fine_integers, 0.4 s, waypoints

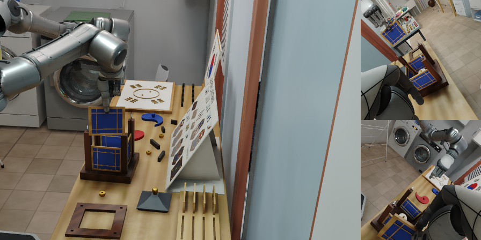R 548 -143 297, 1 0 -100, -19 98 0, 0, tips 17 41 134, 18 58 135, 7 48 68, -11 47 60. L 481 249 202, 0 0 -100, -17 98 0, 17, tips 15 -27 134, 16 -75 136, 7 -46 80, -11 -44 71. Base. Camera 848 -1397 842, -6 91 -41, 100 9 4
54760,-14329,29708,-2926,31227,2,0,1704,4126,13383,1789,5751,13537,728,4830,6769,-1063,4680,6027,48109,24947,20225,-2727,31257,34,1692,1481,-2747,13370,1643,-7473,13550,673,-4644,7995,-1074,-4358,7091,0,0,0

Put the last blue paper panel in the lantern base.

50555,-10288,29650,-10476,29849,302,0,1806,5134,13081,1956,4730,13164,725,4796,6836,-1062,4688,6030,48109,24953,20222,-2726,31257,28,1725,1473,-2705,13418,1596,-7472,13547,661,-4663,7985,-1074,-4346,7037,-16,-2,-2
